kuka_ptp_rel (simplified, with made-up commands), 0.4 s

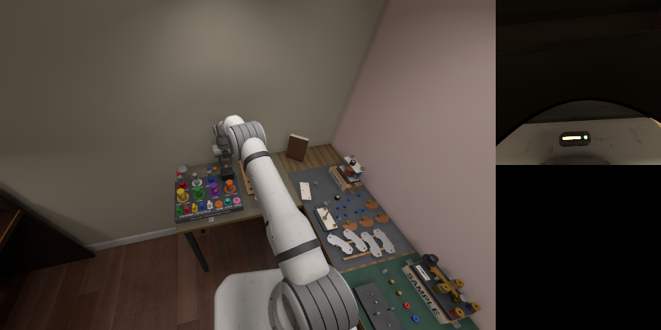R joints -14 70 55 0 54 7, 751 178 759, 0 0 -100, 13 -99 0, 42. Torso joints 496. Base. Camera 3 141 1528, 68 -8 -73, -11 -99 0

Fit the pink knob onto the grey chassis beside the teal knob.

PTP_REL {A1 -0.02, A2 2.19, A3 -0.88, A4 0.00, A5 -1.28, A6 0.02}
GRIP(32.4)
